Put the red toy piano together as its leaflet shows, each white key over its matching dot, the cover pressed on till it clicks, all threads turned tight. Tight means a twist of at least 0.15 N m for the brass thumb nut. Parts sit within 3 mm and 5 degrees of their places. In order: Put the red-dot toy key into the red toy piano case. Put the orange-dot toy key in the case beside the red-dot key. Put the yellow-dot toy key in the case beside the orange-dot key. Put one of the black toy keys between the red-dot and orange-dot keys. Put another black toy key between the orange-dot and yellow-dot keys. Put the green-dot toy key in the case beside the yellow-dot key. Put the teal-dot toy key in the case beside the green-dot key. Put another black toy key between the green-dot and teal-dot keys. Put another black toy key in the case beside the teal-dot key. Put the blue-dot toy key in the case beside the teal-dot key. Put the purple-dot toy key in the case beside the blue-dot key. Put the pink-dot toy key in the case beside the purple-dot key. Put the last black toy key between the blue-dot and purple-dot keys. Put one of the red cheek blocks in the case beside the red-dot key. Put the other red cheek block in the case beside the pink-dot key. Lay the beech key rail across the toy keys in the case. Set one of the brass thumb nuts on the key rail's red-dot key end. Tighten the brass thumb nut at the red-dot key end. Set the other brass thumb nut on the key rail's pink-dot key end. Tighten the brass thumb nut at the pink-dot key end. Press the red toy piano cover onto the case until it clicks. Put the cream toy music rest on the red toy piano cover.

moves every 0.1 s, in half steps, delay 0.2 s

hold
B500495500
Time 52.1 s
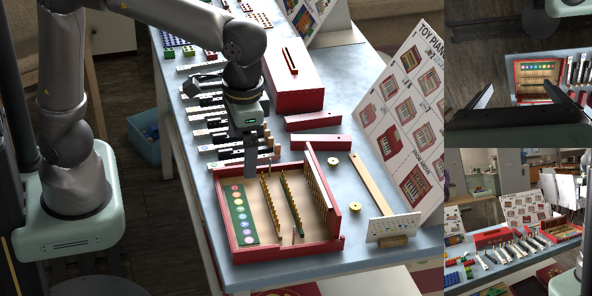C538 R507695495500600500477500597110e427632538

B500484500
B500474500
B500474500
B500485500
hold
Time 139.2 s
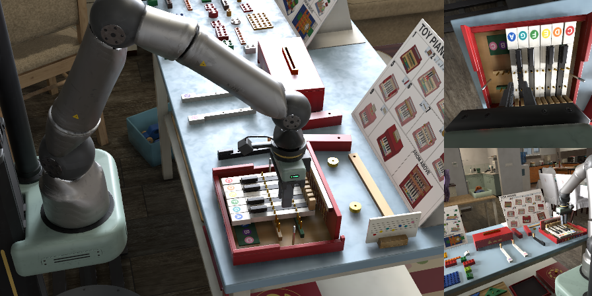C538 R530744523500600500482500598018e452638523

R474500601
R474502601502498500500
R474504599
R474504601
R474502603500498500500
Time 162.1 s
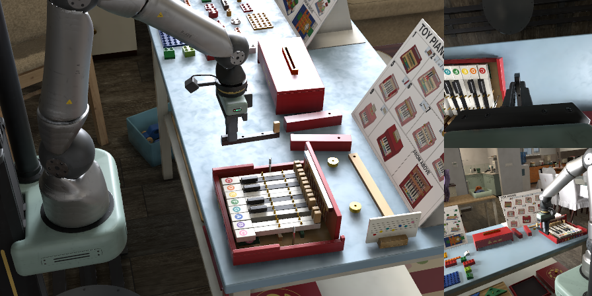C538 R504739562500600501477499597010e431631536

R528496407
R530496407500502500500
R528496409
R528494409498502500500
R528496409498504500500
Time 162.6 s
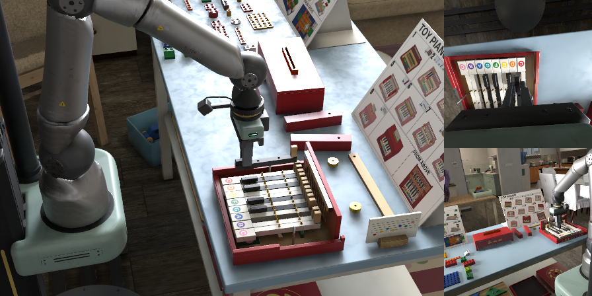C538 R512737536500600501479499598010e435632531

R526500415
R521506425
R514514453
R507518478
R502512494
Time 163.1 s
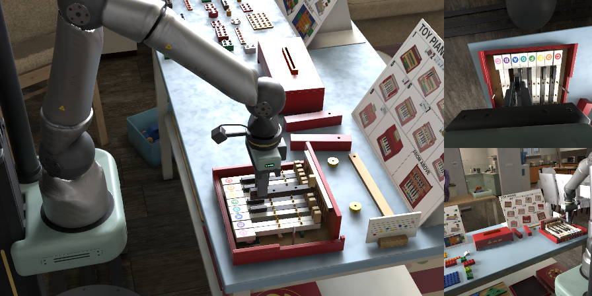C538 R519738513500600500481500598010e442634525

R500504498
hold
hold
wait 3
R500514500500502498500
R500526500
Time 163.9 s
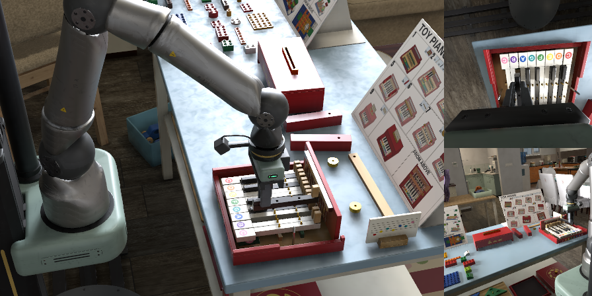C538 R519740512500600500481500598010e443635524

R500530500
R502530500
R500530500
R500528500
R500522502
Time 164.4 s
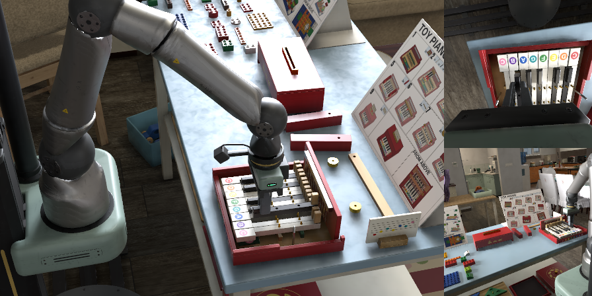C538 R519746512501600500482500598010e445636523

R500518500
R500510500
hold
hold
hold
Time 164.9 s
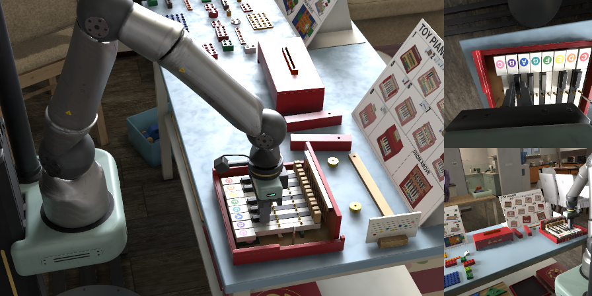C538 R519752512501600500482500598010e448637522

R500500500500502500510
R500500500500502500508
hold
hold
R500490500
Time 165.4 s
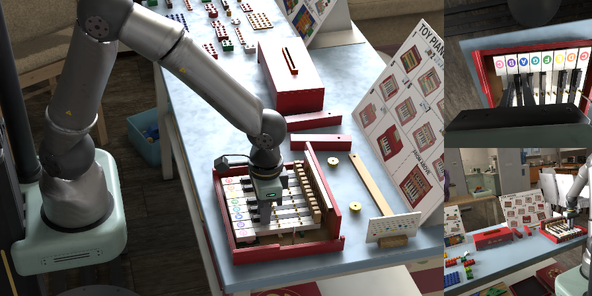C538 R519752512501600500483500598018e448637522

R500470500
R501450514
R506436536500498500500
R511446563
R514476585
